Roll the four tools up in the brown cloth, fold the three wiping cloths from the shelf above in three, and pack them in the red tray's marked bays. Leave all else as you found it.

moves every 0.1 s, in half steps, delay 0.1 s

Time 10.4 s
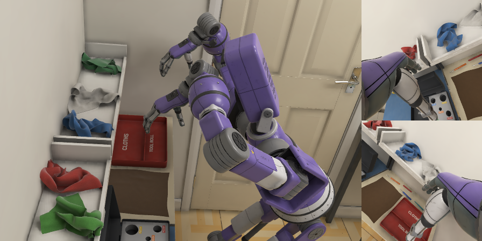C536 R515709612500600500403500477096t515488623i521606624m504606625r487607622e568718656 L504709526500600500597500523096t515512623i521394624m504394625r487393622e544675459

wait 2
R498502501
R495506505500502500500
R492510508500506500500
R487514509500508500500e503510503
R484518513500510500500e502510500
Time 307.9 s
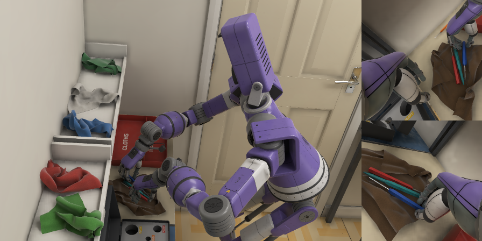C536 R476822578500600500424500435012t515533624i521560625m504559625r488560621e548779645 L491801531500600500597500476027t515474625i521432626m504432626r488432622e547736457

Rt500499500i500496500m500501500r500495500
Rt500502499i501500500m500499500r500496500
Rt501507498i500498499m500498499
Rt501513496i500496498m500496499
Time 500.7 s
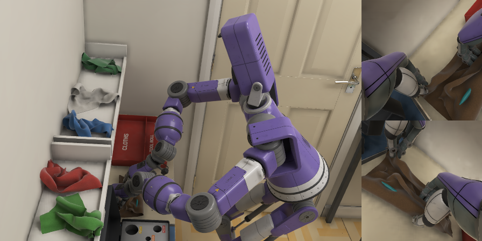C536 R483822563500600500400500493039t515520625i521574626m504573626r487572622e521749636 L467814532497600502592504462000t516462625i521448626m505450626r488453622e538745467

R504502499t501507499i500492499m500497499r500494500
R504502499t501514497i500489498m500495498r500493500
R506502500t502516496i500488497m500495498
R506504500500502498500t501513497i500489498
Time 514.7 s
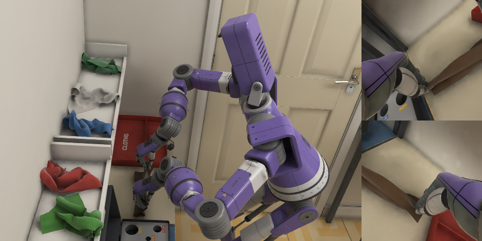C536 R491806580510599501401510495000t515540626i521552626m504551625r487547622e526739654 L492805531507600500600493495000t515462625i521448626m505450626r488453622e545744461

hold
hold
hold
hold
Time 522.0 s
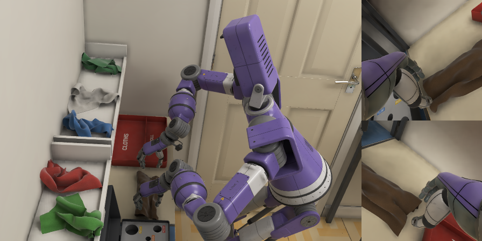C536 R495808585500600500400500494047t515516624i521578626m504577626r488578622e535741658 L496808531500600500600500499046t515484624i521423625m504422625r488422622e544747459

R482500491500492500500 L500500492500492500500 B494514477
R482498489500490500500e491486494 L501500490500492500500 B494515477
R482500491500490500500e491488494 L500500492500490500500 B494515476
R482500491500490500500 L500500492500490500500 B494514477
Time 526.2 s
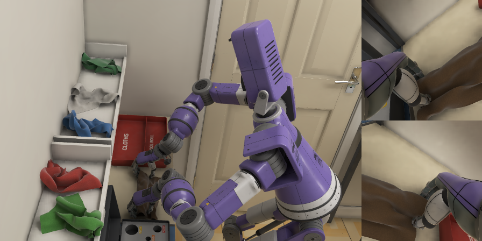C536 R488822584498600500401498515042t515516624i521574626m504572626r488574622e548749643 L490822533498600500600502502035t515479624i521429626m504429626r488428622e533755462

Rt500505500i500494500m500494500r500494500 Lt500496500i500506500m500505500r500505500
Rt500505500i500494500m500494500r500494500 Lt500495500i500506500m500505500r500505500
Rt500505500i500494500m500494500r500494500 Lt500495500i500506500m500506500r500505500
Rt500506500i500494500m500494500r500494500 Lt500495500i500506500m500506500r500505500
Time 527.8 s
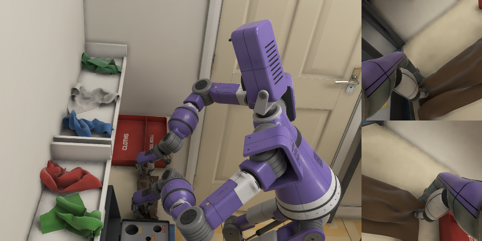C536 R488822584498600500401498515003t515532625i521551626m504549626r488547622e548748643 L490822533498600500600502502002t514467625i521447626m504451624r488452622e533755462

Li498517493
Rm501492496 Lt503476491
Lt502476491
hold
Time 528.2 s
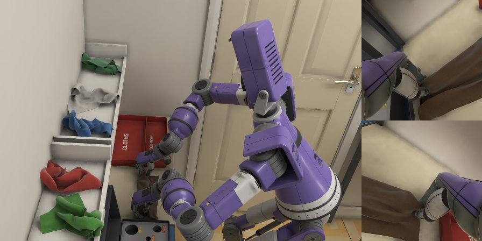C536 R488822583498600500401498515002t514533625i517550625m504549626r488547622e548749643 L490822533498600500600502502000t516464624i526448626m503451625r488453622e533755462

hold
Lm501506497
hold
hold
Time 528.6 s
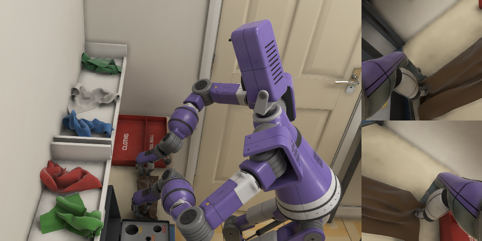C536 R488822583498600500401498515002t514533625i517550625m504548626r488547622e548749643 L490822533498600500600502502000t516463624i526449626m503451625r488453622e533755462

Lt502477491
hold
hold
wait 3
R500500502 L500498500
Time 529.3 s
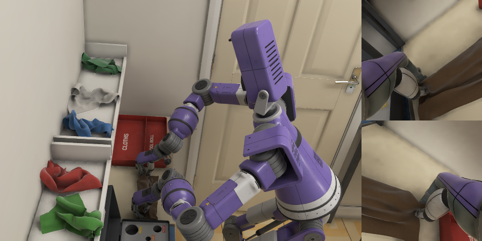C536 R488822583498600500401498515002t514533625i517550625m504548626r488547622e548749643 L490822533498600500600502502000t515463624i526449626m503451625r488453622e533755462

R500496502 L500496500
R500490502 L500490500e494488499
R500486500m501492495 L500484500
R500482500499500498500 L500480500500500498500
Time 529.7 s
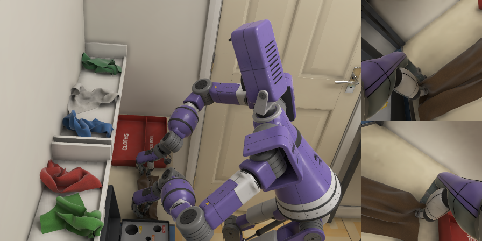C536 R488821584498600500401498515002t514533625i517550625m504548626r488547622e548748643 L490821533498600500600502502000t516463624i526449626m503450625r488453622e532754462

R500480500 L500482498
R500482500 L500482500
R500484500500500498500 L500484500
R500488500 L500488500499500498500
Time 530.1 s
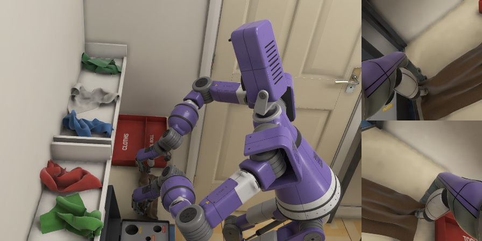C536 R488817584499600500401499515002t514533625i517550625m505548626r488547622e548746644 L490817533499600500600501502000t515462624i526450626m503450625r488453622e532752461

R500490500 L498492500
hold
L500498500
hold
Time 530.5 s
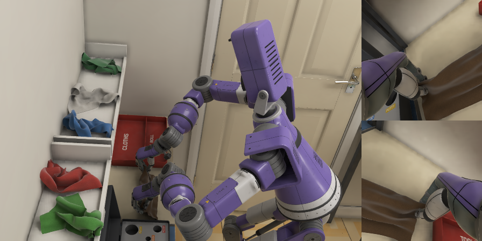C536 R488815584500600500401500515002t514533625i517550625m505548626r488547622e548745644 L490815533500600500600500502000t515462624i526450626m503450625r488453622e531751461

hold
hold
hold
hold
hold
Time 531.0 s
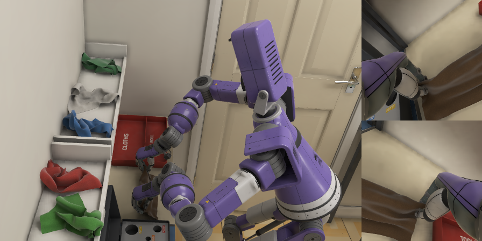C536 R488815584500600500401500515002t514533625i517550625m505548626r488547622e548745644 L490815533500600500600500502000t515462624i526450626m503450625r488453622e531751461

hold
hold
hold
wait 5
R500494502 L500494500
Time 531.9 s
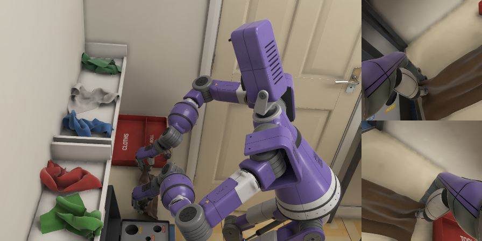C536 R488815584500600500401500515002t514533625i517550625m505548626r488547622e548745644 L490815533500600500600500502000t515462624i526450626m503450625r488453622e531751461

R501486502 L501486502
R503474505e500480508 L501476504500502500500
R503468505e499476510 L503470505
R502462507e501476513 L503462505500504500500
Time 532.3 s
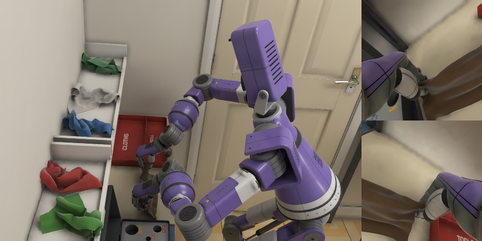C536 R489812584500600500401500515002t514533625i517550625m505548626r488547622e548744645 L490812534500600500600500501000t515462624i526450626m503450625r488453622e531750461

R502462507e503478513 L503460505
R502458507e503476513 L502456507502504500500
R504458507e503476511 L503460505
R504456507 L503458505500502500500
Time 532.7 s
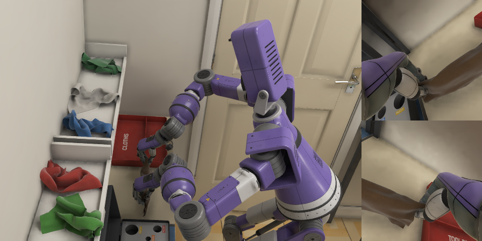C536 R489804586500600500401500515002t514533625i517550625m505548626r488547622e548739647 L491804535500600500600500499000t515462624i526450626m503450625r488453622e530747460

R502458507 L502460507500502500500
R502464507 L502464507500504500500
R503470505 L503468505
R503478503 L501478502
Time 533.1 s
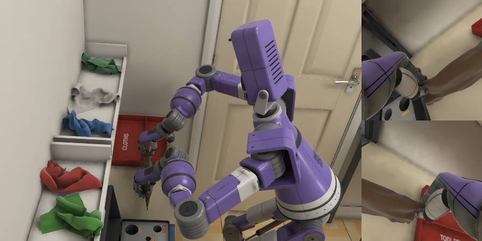C536 R490796587500600500401500515002t514533625i517550625m505548626r488547622e549735650 L491796536500600500600500497000t515462624i526450626m503450625r488453622e529744460

R501484504 L501484502
R500492502 L500492502
hold
hold
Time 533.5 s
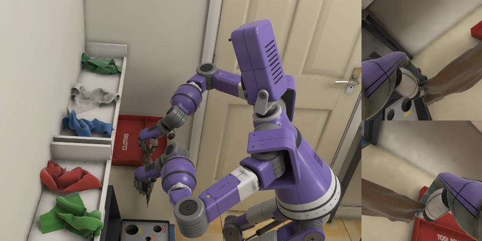C536 R490793588500600500401500515002t514533625i517550625m505548626r488547622e550733651 L491793536500600500600500497000t515462624i526450626m503450625r488453622e529743460

hold
hold
hold
hold
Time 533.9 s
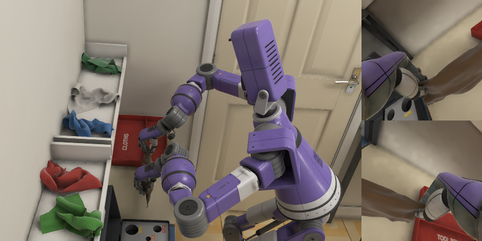C536 R490793587500600500401500515002t514533625i517550625m505548626r488547622e550733651 L491793536500600500600500497000t515462624i526450626m503450625r488453622e529743460

hold
hold
hold
hold
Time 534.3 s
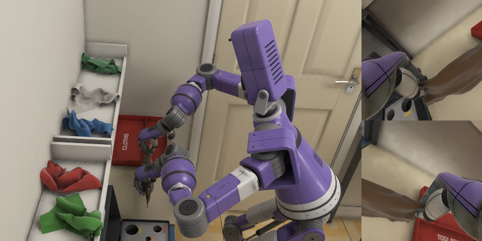C536 R490793587500600500401500515002t514533625i517550625m505548626r488547622e550733651 L491793536500600500600500497000t515462624i526450626m503450625r488453622e529743460

hold
hold
hold
hold
R500494508 L500494508500502500500
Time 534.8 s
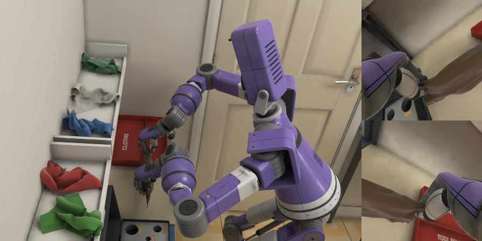C536 R490793587500600500401500515002t514533625i517550625m505548626r488547622e550733651 L491793536500600500600500497000t515462624i526450626m503450625r488453622e529743460

R499488518 L500488516
R499482529 L501482529500502500500
R499478537500502500500e519480523 L499478537e475492533
R498478547500504500500e526478529 L498478547500504500500e471492542
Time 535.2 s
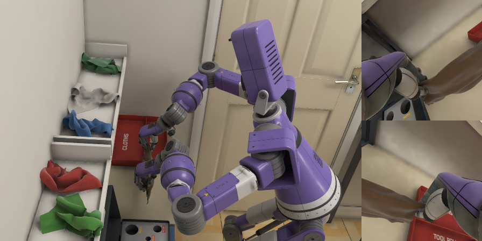C536 R490791592500600500401500515002t514533625i517550625m505548626r488547622e552732653 L491791540500600500600500496000t515462624i526450626m503450625r488453622e527743463

R498482555 L499480553e471496550
R497488559500502500500 L499488560500504500500e472502555
R497494559500504500500 L497494559500504500500
R498500557 L498500557500506500500
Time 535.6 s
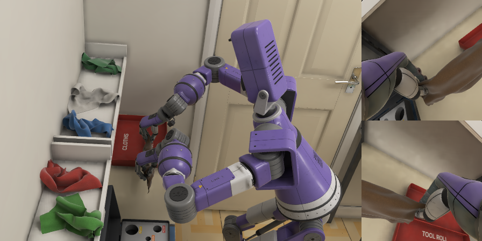C536 R490788603500600500402500517002t514533625i517550625m505548626r488547622e558728659 L491788551500600500600500494000t515462624i526450626m503450625r488453622e521742472

R497500559500504500500 L498500557500506500500
R497500559 L497500559500506500500
R497500559500504500500 L497500561
R497500559500504500500e530492520 L497498559500504500500e486498554
